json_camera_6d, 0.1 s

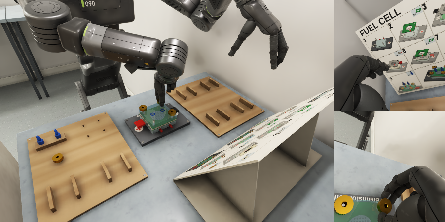R -20 -41 650, -2 77 64, -13 -63 76, 21, tips 15 27 124, 24 63 125, 6 62 126, -10 41 66, -22 39 59. L 236 -146 516, -4 77 64, -80 -40 44, 96, tips 15 12 123, 21 -106 124, 4 -106 125, -13 -107 122, -28 -105 102. Base. Camera 446, 3 -77 -64
{"right": {"position": [-0.020, -0.041, 0.650], "rotation": [-0.991, 0.063, -0.115, -0.128, -0.634, 0.763], "gripper": 0.021, "thumb": [0.015, 0.027, 0.124], "index": [0.024, 0.063, 0.125], "middle": [0.006, 0.062, 0.126], "ring": [-0.010, 0.041, 0.066], "little": [-0.022, 0.039, 0.059]}, "left": {"position": [0.236, -0.146, 0.516], "rotation": [-0.593, 0.497, -0.633, -0.804, -0.401, 0.439], "gripper": 0.096, "thumb": [0.015, 0.012, 0.123], "index": [0.021, -0.106, 0.124], "middle": [0.004, -0.106, 0.125], "ring": [-0.013, -0.107, 0.122], "little": [-0.028, -0.105, 0.102]}, "base": [0.000, 0.000, 0.000]}

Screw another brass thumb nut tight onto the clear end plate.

{"right": {"position": [-0.021, -0.040, 0.649], "rotation": [-0.929, -0.250, 0.272, 0.368, -0.587, 0.721], "gripper": 0.003, "thumb": [0.017, 0.041, 0.121], "index": [0.023, 0.055, 0.123], "middle": [0.007, 0.058, 0.123], "ring": [-0.010, 0.041, 0.064], "little": [-0.021, 0.039, 0.057]}, "left": {"position": [0.236, -0.146, 0.516], "rotation": [-0.593, 0.499, -0.632, -0.804, -0.400, 0.439], "gripper": 0.096, "thumb": [0.015, 0.012, 0.123], "index": [0.021, -0.106, 0.124], "middle": [0.004, -0.106, 0.125], "ring": [-0.013, -0.106, 0.122], "little": [-0.028, -0.105, 0.102]}, "base": [0.000, 0.000, 0.000]}
